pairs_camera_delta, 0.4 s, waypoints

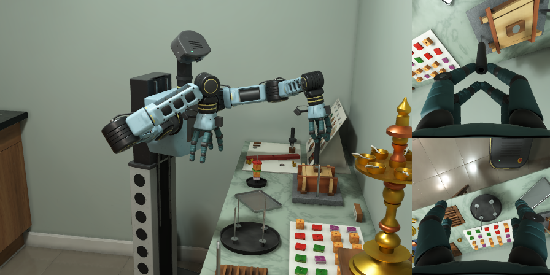R 2 47 1512, 0 96 29, 45 -26 85, 112, tips 19 -66 131, 19 66 131, -19 66 131, -19 -66 131. L 435 5 1761, 21 97 15, 54 -24 80, 14, tips 19 15 130, 19 -15 131, -19 -6 127, -19 5 127. Base. Camera 776, 0 -96 -29

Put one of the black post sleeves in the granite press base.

R: position x=+0 y=+0 z=+0 rotation rx=-0.1 ry=+0.0 rz=+0.0 | L: position x=+8 y=+1 z=-4 rotation rx=-0.1 ry=+0.5 rz=+0.2 grip=-14 thumb thumb_x=+0 thumb_y=-13 thumb_z=-5 index index_x=+0 index_y=+22 index_z=-11 middle middle_x=+0 middle_y=+11 middle_z=-5 ring ring_x=+0 ring_y=-11 ring_z=-6 | base forward=+0 left=+0 turn_left=+0.0
